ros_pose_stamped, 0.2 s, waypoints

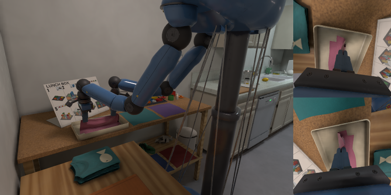R 535 95 85, 17 -8 -98, -89 42 -19, 2. L 612 258 84, 16 -8 -98, 89 -42 18, 2. Base. Camera -180 866 516, 49 -82 -29, -85 -52 2
right_pose: {position: {x: 0.5347, y: 0.0946, z: 0.0855}, orientation: {x: -0.534, y: 0.840, z: -0.079, w: 0.050}}
right_gripper: {position: 0.0022}
left_pose: {position: {x: 0.6119, y: 0.2579, z: 0.0843}, orientation: {x: 0.841, y: 0.533, z: 0.048, w: 0.078}}
left_gripper: {position: 0.0020}
base: {forward: 0.0000, left: 0.0000, turn_left: 0.000}

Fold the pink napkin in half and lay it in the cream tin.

right_pose: {position: {x: 0.5466, y: 0.0895, z: 0.0721}, orientation: {x: -0.535, y: 0.841, z: -0.066, w: 0.044}}
right_gripper: {position: 0.0054}
left_pose: {position: {x: 0.6226, y: 0.2530, z: 0.0710}, orientation: {x: 0.842, y: 0.534, z: 0.042, w: 0.068}}
left_gripper: {position: 0.0000}
base: {forward: 0.0000, left: 0.0001, turn_left: 0.000}
